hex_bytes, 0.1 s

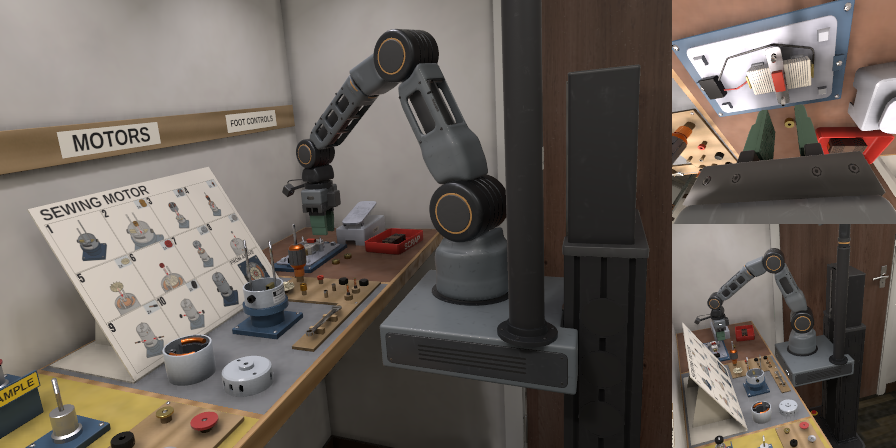R -62 294 1233, -1 100 1, 42 0 91, 28. Base. Camera 1230, -2 23 97, 99 10 0

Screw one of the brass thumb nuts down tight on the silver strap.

765800848800800800B45800800800
